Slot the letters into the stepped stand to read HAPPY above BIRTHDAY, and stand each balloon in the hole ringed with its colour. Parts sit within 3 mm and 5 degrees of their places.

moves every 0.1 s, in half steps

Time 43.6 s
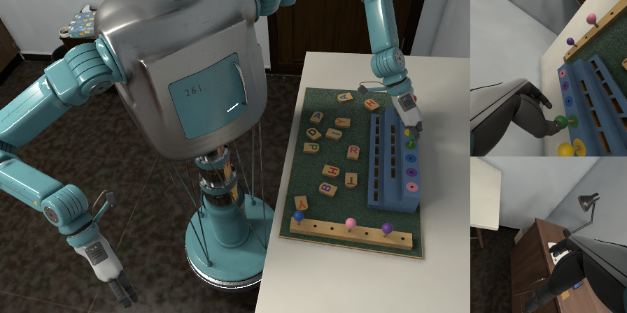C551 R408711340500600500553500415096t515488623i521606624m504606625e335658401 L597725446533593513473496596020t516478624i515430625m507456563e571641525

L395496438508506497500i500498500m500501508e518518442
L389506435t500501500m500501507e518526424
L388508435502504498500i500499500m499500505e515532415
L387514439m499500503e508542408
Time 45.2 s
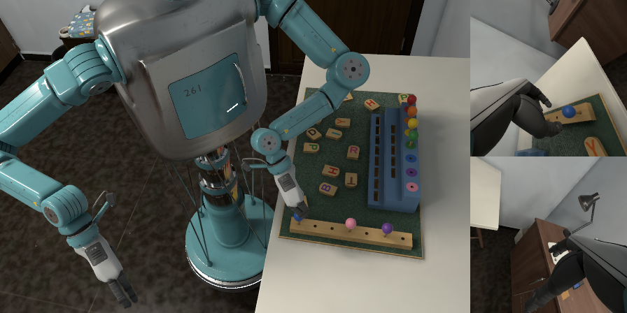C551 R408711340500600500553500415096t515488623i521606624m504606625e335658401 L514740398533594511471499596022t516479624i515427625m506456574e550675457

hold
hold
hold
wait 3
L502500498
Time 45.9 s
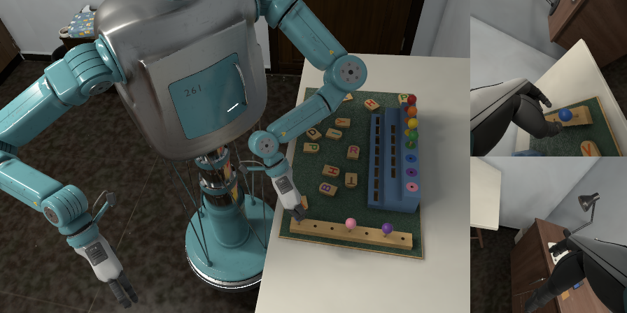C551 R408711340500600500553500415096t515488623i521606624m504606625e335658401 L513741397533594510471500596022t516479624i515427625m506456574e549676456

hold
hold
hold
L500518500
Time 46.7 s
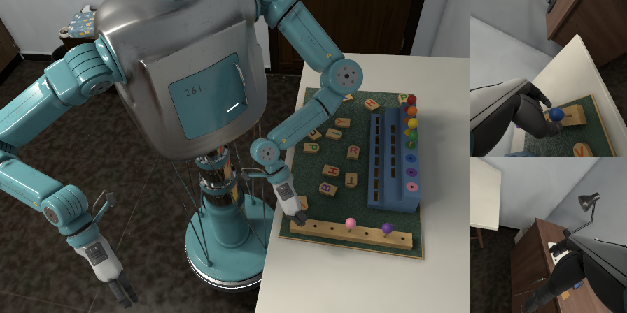C551 R408711340500600500553500415096t515488623i521606624m504606625e335658401 L514749397533594510471500596022t516479624i515427625m506456574e547679457

L500508500
hold
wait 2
Lt500496500i500505500
L500502500
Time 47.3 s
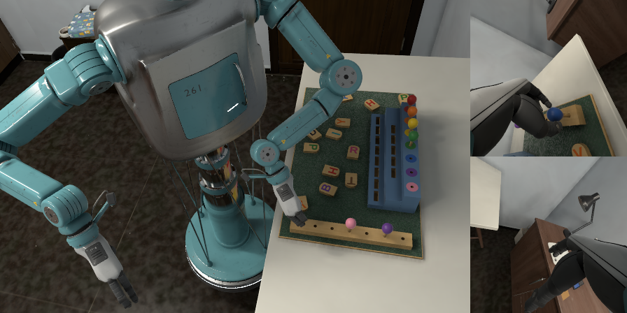C551 R408711340500600500553500415096t515488623i521606624m504606625e335658401 L514749397533594510471500596020t516477624i515429625m506456574e547680457

Li500505500
Lt500497500i500505500
Lt500497500i500505500
Lt499497500i500505500
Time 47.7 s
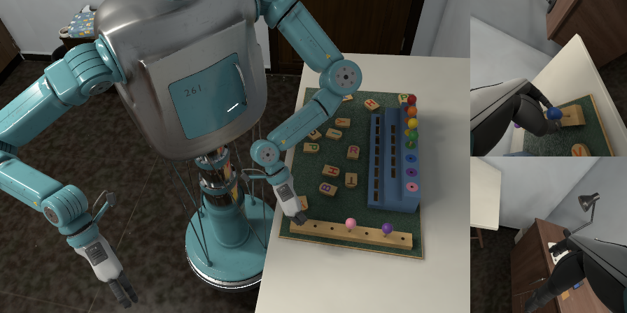C551 R408711340500600500553500415096t515488623i521606624m504606625e335658401 L514749397533594510471500596015t516475624i515434626m506456574e547680457

Li500504499m500500499
Lt500493498i501508497m500500497
L500494500t501488497i502512496
L500488500t502487497m500500497
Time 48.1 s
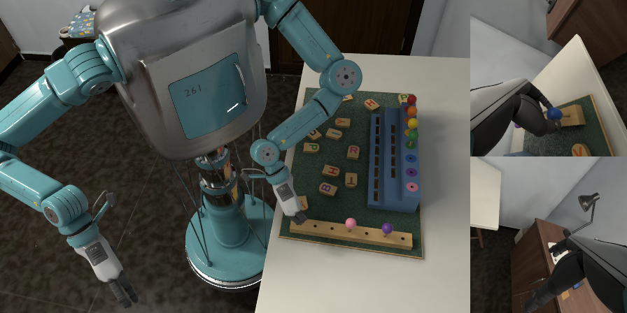C551 R408711340500600500553500415096t515488623i521606624m504606625e335658401 L514749397533594510471500596013t515474624i515436625m506456572e547680457

L502478500t501487497i501512497m500500497
L502472500i501512497m500500497e511484493
L500462500t501487497m500500497
L504456503
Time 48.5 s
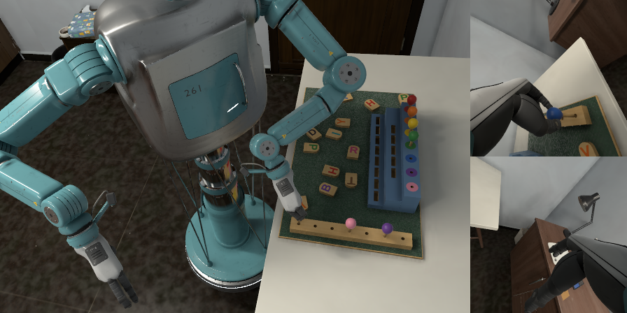C551 R408711340500600500553500415096t515488623i521606624m504606625e335658401 L514742397533594509471501596013t515474624i515436625m506456568e549677457

L530450514500494500500m500500497
L563450526502488500500
L588458538502488500500m500500497e562462550
L599468543500488500500e564458563
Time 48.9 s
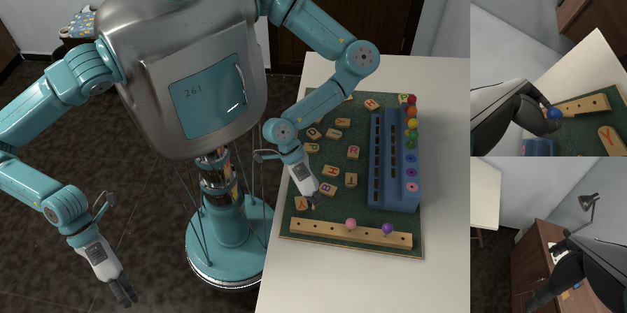C551 R408711340500600500553500415096t515488623i521606624m504606625e335658401 L527733403532594512465500594013t515474624i515436625m506456565e558671463

L603474546500488500500m500500497e561458575
L605476546500488500500e552458579
L607480546500488498500e546458583
L607482546500488498500e538458582
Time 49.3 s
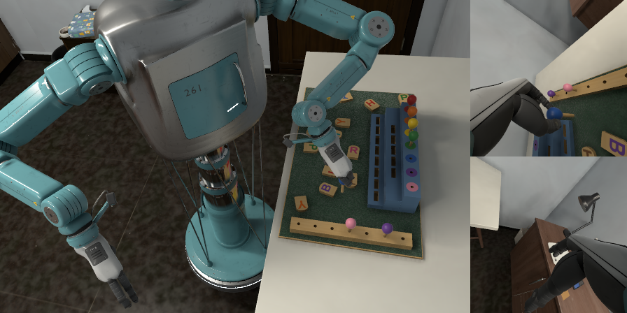C551 R408711340500600500553500415096t515488623i521606624m504606625e335658401 L549728413531594514457501590013t515474624i515436625m506456563e569662479

L607484546502490500500e532458583
L605484548502490500500e526458582
L605486548500490500500e518460579
L607488546500488500500e510464574
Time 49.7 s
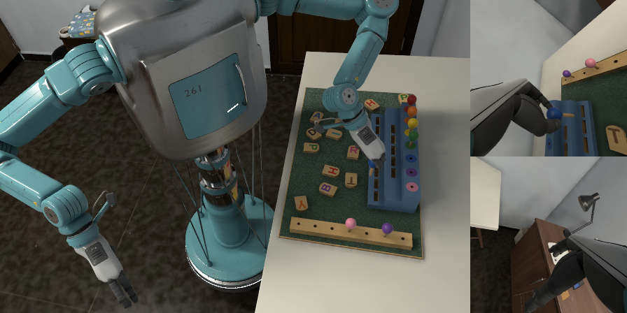C551 R408711340500600500553500415096t515488623i521606624m504606625e335658401 L570725423529594517450500587013t515474624i515436625m506456563e574654496

L607490546500488500500e505466567
L607494546500488498500e502468561
L603498546500490498500
L597502543500490500500
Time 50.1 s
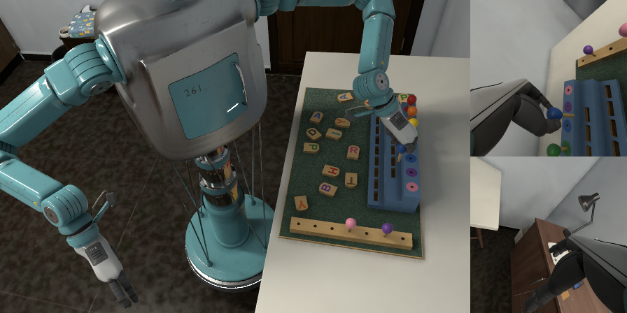C551 R408711340500600500553500415096t515488623i521606624m504606625e335658401 L592724433528594519444500583013t515474624i515436625m506456563e574648509

L576510534500490500500
L553514523
L527510512500496500500
hold
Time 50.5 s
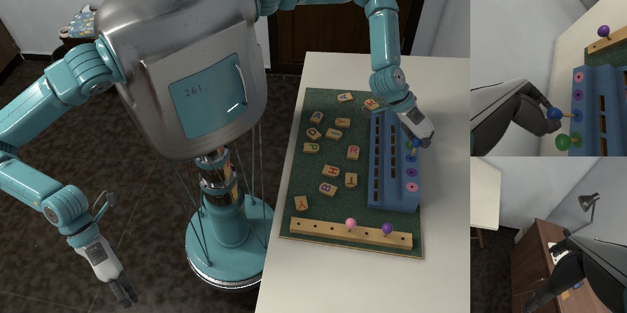C551 R408711340500600500553500415096t515488623i521606624m504606625e335658401 L602726438527594521440500580013t515474624i515436625m506456563e574646513

hold
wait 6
L498500500
hold
hold
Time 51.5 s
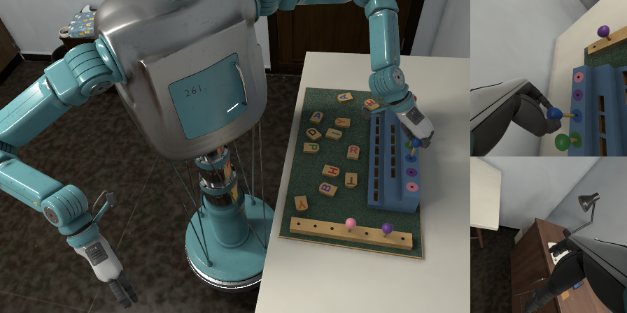C551 R408711340500600500553500415096t515488623i521606624m504606625e335658401 L601726437527594521440500580013t515474624i515436625m506456563e574647512

hold
L500504500
L500508500
L498512498
L498512498
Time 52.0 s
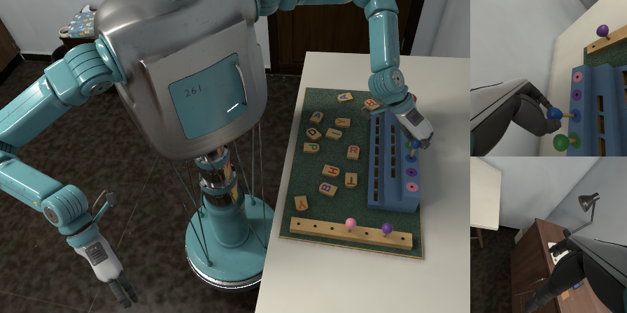C551 R408711340500600500553500415096t515488623i521606624m504606625e335658401 L601727437527594521440500580013t515474624i515436625m506456563e574647512

L500512500502500502500
L502510500
L500512500500500500500
L498512500
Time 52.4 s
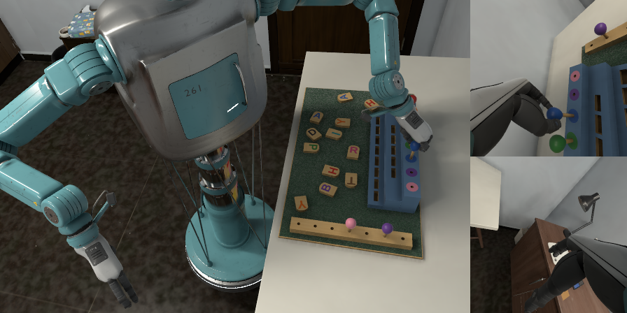C551 R408711340500600500553500415096t515488623i521606624m504606625e335658401 L601730437526594521440499580013t515474624i515436625m506456563e574648511

L500512500
L500512500
L500512500
L500510500
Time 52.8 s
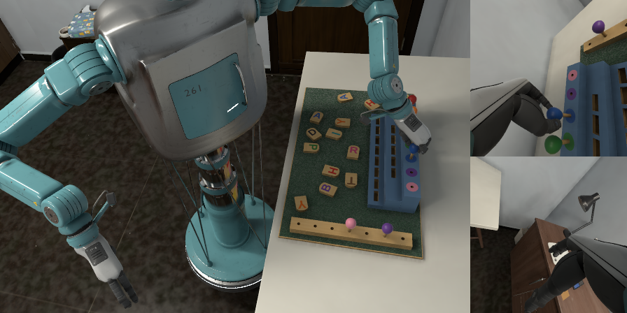C551 R408711340500600500553500415096t515488623i521606624m504606625e335658401 L601732437527594521440499580013t515474624i515436625m506456563e574649510

L500506500
hold
hold
hold
L500502500t500493499i501506499
